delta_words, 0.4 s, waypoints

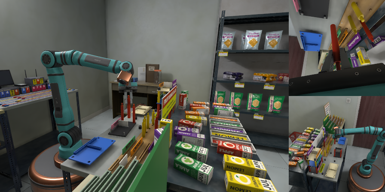R -89 254 882, 10 81 -58, 99 0 17, 17. Base. Camera 458, 0 24 97, 100 -1 0

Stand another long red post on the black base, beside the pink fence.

R left 100 down 45 tipaway 0 close 17 B500500500
